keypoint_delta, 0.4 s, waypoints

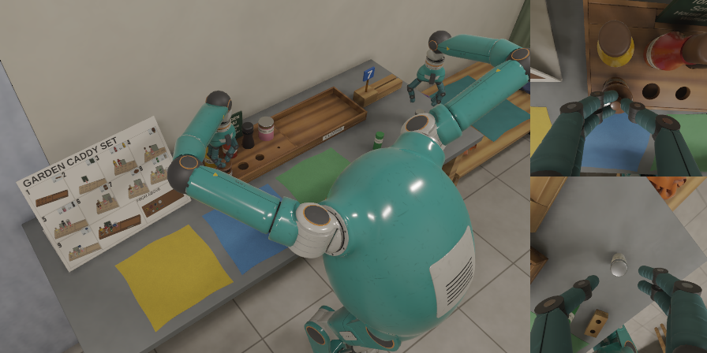R 555 1129 1382, 1 100 0, 99 -1 -14, 54, tips 0 -36 145, 12 35 147, -12 35 147. L -135 1145 1104, 0 100 1, 80 -1 60, 3, tips 0 10 144, 12 -9 146, -12 -11 146. Base. Camera 2074, 0 74 67, 100 0 0

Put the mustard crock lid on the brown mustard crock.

R500500500496500501505500499t500500500i500501500m500500500 L499508499496500498504500503t500488494i500506498m500513494 B500500500
